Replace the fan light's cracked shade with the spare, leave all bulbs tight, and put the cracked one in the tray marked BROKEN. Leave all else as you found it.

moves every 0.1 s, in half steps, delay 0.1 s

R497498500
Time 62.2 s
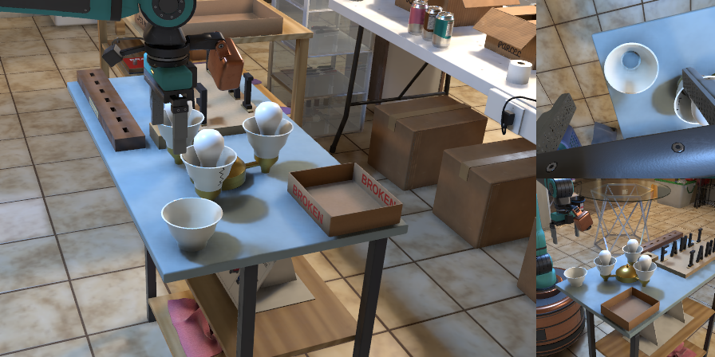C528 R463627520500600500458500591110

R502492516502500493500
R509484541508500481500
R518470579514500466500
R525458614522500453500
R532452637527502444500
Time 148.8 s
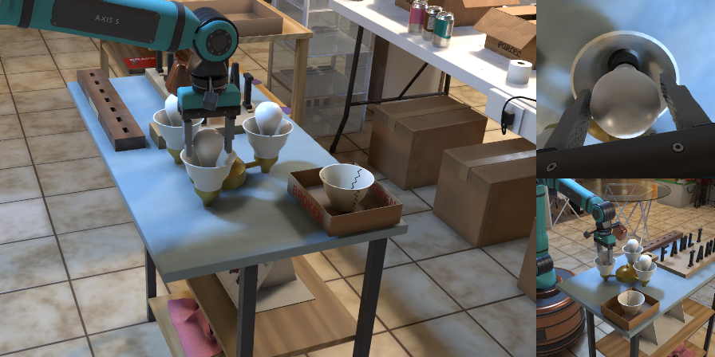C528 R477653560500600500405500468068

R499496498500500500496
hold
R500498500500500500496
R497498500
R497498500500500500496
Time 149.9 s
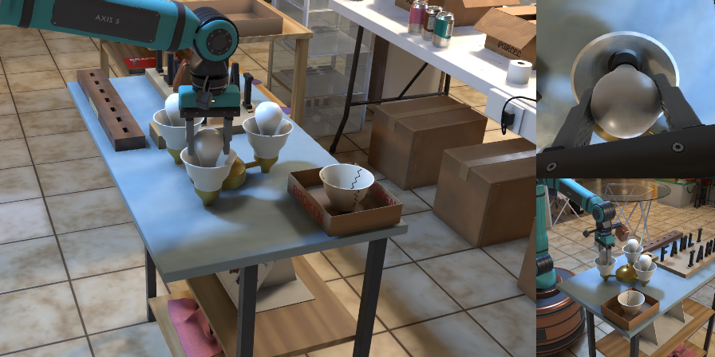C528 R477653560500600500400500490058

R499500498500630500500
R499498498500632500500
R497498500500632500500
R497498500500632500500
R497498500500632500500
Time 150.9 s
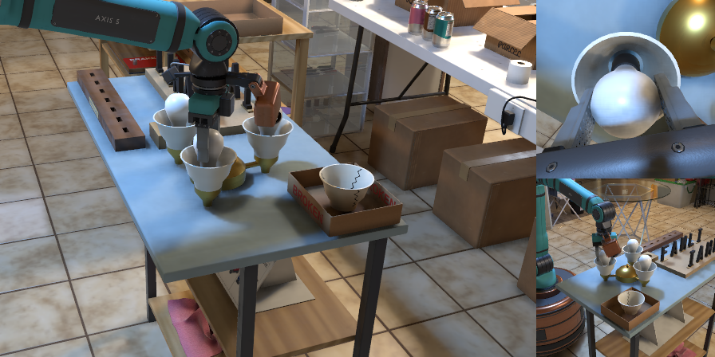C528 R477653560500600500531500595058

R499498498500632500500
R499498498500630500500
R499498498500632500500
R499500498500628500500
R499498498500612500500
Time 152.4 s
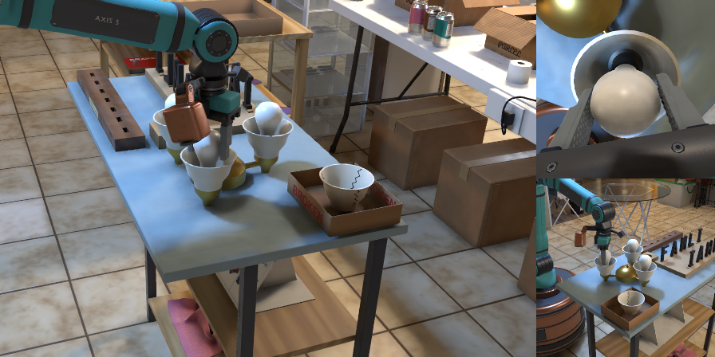C528 R477653560500600500589500455072

R499498498500502500500
R499494498
R499474498
R497446500
R496410498500500497500
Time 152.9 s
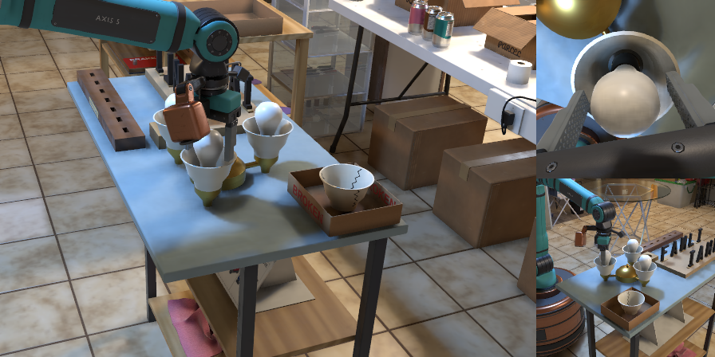C528 R477653561500600500589500454080

R492386496504500492513
R480378490514500472500
R465382484524500449513
R453396478530500431500
R450406478535500425505
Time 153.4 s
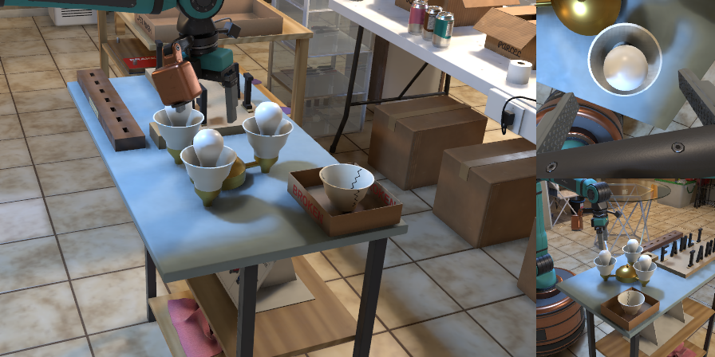C528 R475631559514599506588491454105

R456424479532500430500
R464440483527500444500
R476462488516500462500
hold
R493494498502500493500
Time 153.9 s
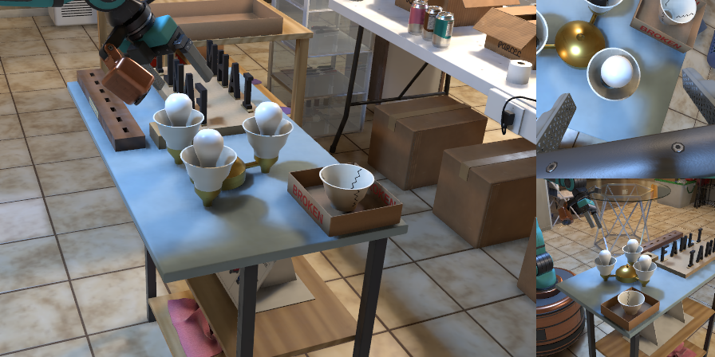C528 R466615555556579526577462449110

hold
hold
hold
hold
hold
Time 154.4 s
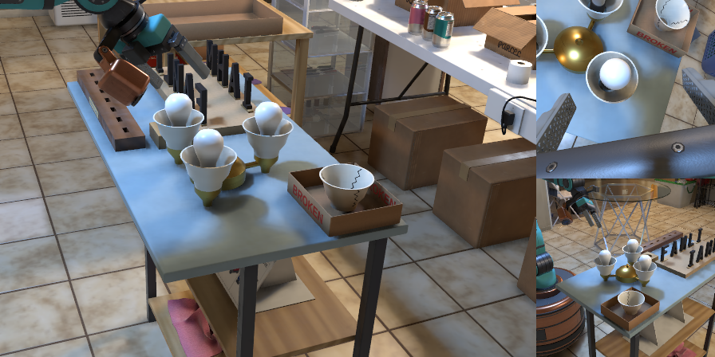C528 R465614555558577527576461448110

hold
hold
hold
hold
hold
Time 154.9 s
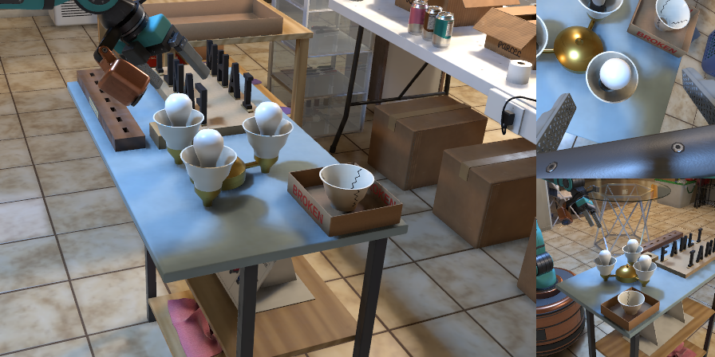C528 R465614555558577527576461448110

hold
hold
hold
hold
hold
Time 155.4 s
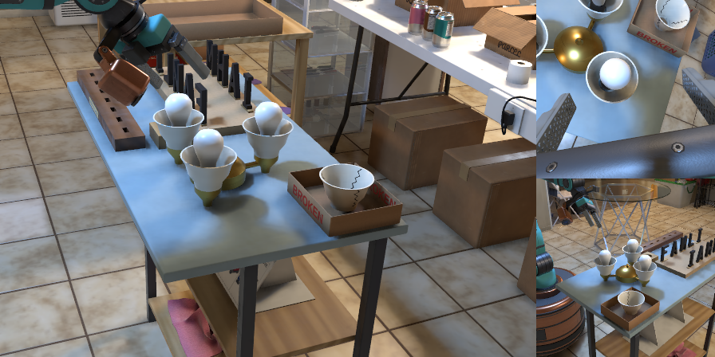C528 R465614555558577527576461448110

done
